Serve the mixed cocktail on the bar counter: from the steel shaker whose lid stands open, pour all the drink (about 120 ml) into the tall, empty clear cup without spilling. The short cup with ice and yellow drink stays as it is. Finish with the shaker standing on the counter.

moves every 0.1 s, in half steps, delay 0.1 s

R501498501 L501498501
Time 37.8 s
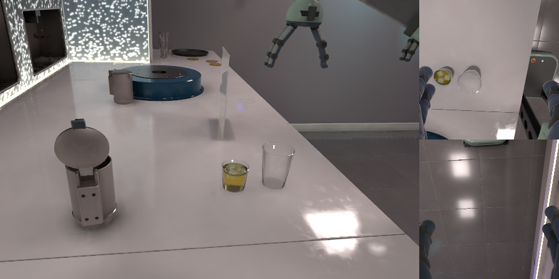C524 R680529504500600500401500486126t500425646i512574647m488574647e690478484 L559529450500600500599500514126t500575645i512426647m488426647e577479435

L497500497499502501500
L489504491497506503500
L472512479491514505500
L454520466487522509500
R501500499 L439528453481530512500
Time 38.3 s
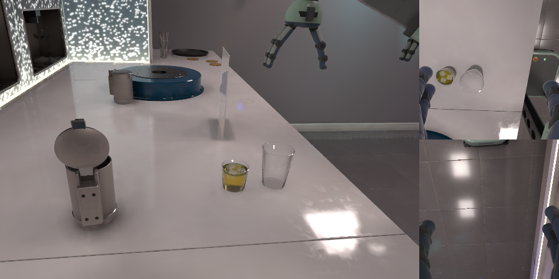C524 R680529504500600500401500486126t500425646i512574647m488574647e690478484 L556530448498600498600502509126t500575645i512426647m488426647e575480435

L427532442478534515500
L421536437474538516500
L419538434473540517500
L419538434474540519500
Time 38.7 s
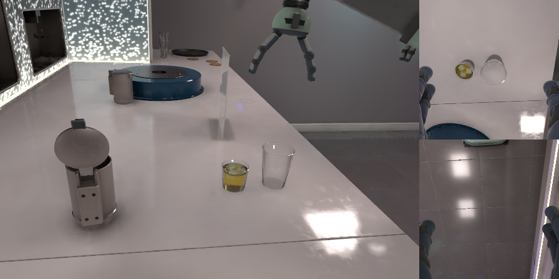C524 R680529504500600500401500486126t500425646i512574647m488574647e690478484 L544536439489599488599510490126t500575645i512426647m488426647e570486433

L419538434474540519500
L419536431474540519500
L419536431473540517500
L419536431473540517500
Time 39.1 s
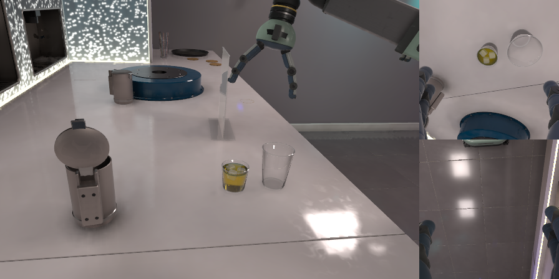C524 R680529504500600500401500486126t500425646i512574647m488574647e690478484 L531542428476595478593516467126t500575645i512426647m488426647e565493428

L419538431474540516500
L417538432475542518500
L419538431475542518500
L417538432474542519500
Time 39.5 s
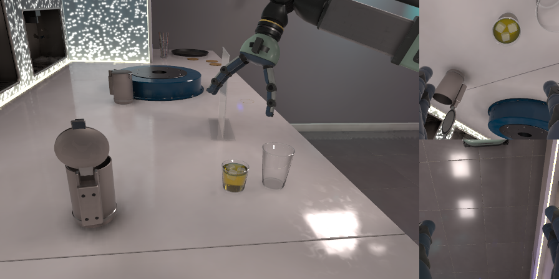C524 R680529504500600500401500486126t500425646i512574647m488574647e690478484 L517548417462588472582518445126t500575645i512426647m488426647e561502421

L419538434474540519500
L417540435474540519500
L417540435474540519500
L416542436474540519500
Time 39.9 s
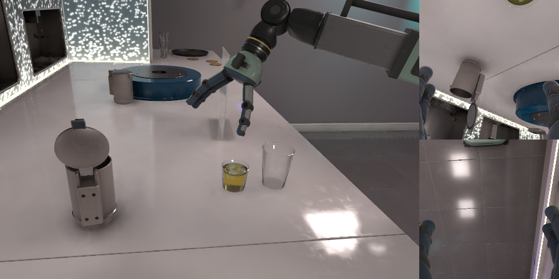C524 R680529504500600500401500486126t500425646i512574647m488574647e690478484 L505554408449581470568516428126t500575645i512426647m488426647e559509416

L416542436474540519500
L414542441475542518500
L413542442475542518500
L417542449477538516500
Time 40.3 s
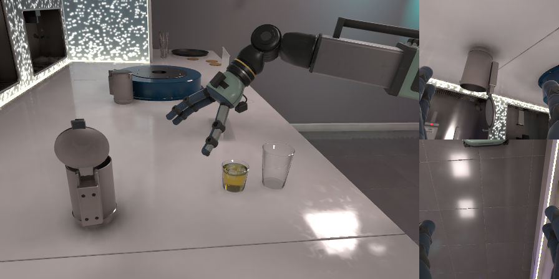C524 R680529504500600500401500486126t500425646i512574647m488574647e690478484 L489562396434570473546509412126t500575645i512426647m488426647e553522404

L425538458480534516500
L442532470483526514500
L458522482487520509500
L473514489
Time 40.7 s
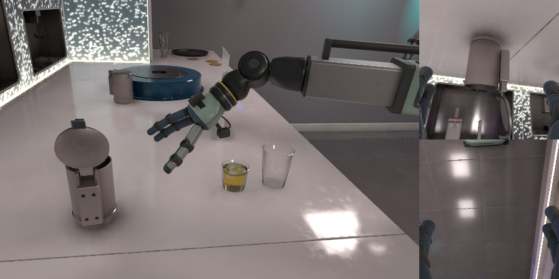C524 R679529504500600500401500486126t500425646i512574647m488574647e690478484 L477568390425562478529502404126t500575645i512426647m488426647e547530397

hold
hold
hold
hold
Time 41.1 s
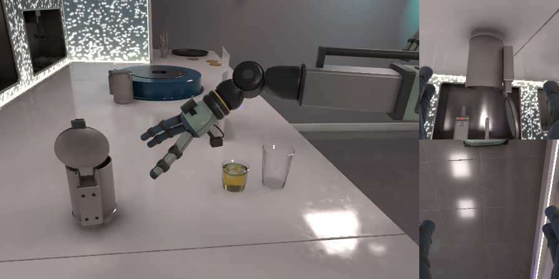C524 R679529504500600500401500486126t500425646i512574647m488574647e690478484 L475569389423560479526500403126t500575645i512426647m488426647e546531396

hold
hold
L504496502
L504494502
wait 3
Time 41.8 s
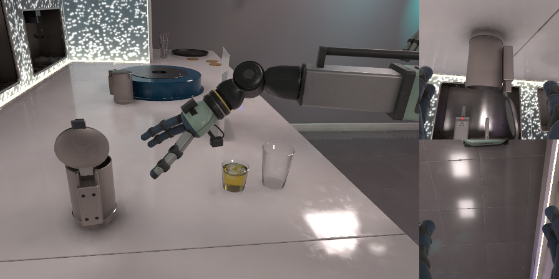C524 R680529504500600500401500486126t500425646i512574647m488574647e690478484 L475569389423560479526500403126t500575645i512426647m488426647e547531396

L492504497500500503500
L478510491
L454524483498500504500
L434534477498500507500
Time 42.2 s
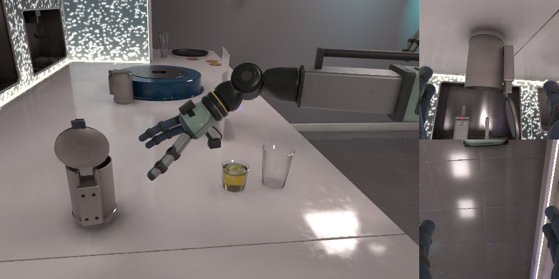C524 R680529504500600500401500486126t500425646i512574647m488574647e690478484 L472570388422559479526500403126t500575645i512426647m488426647e544533395

L420544473497500508500
L415546473497500508500
L414548476498502507500
L417544476498502507500
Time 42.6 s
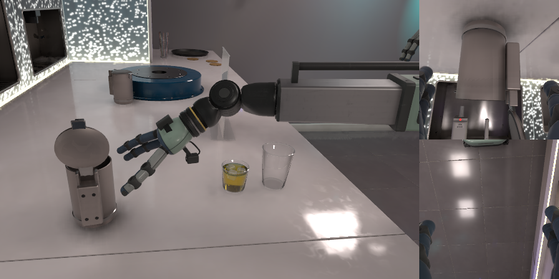C524 R679529504500600500401500486126t500425646i512574647m488574647e690478484 L459578384420556478526500403126t500575645i512426647m488426647e532541393

L429540479498500507500
L441532484t500498500i500501500m500501500
L458522487t500493503i500506502m500506502
L473514492500500503500t500498500i500502500m500502500
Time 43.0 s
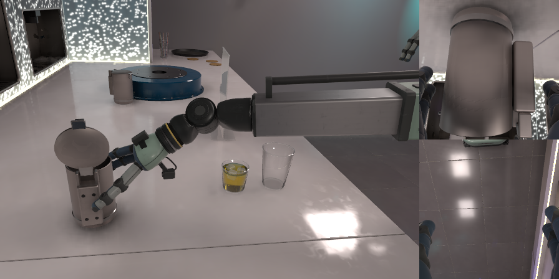C524 R679529504500600500401500486126t500425646i512574647m488574647e690478484 L448584381419554478526500403126t500573646i512427647m488427647e523547391

Lt500491503i500507502m500507502
Lt500502499i500498499m500498499
Lt500494502i500505502m500505502
Lt500500498i500502499m500502499
Lt500499498i500502499m500502499
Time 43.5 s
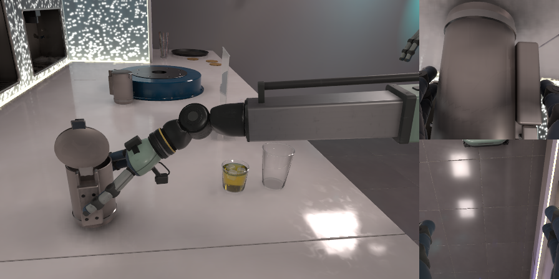C524 R679529504500600500401500486126t500425646i512574647m488574647e690478484 L446585380418553478526500403120t500568648i512431648m488431648e521549390

Lt500500497i500501498m500501498
Lt500498499i500502499m500502499
Lt500496500i500504500m500504500
Lt500496500i500505500m500505500
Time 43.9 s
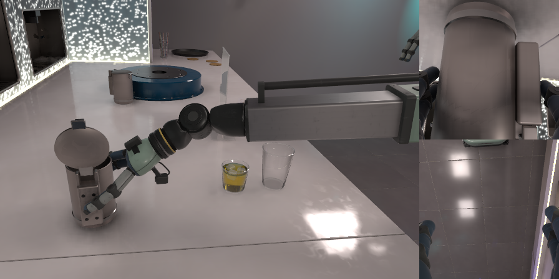C524 R679529504500600500401500486126t500425646i512574647m488574647e690478484 L446585380418553478526500403113t500566645i512436647m488436647e521549390

Lt500496500i500504500m500504500
Li500504500m500504500
Lt500498500i500499500m500499500
Lt500495502i500505501m500505501
Lt500480502i500516502m500516502
Lt500466500i500529501m500529501
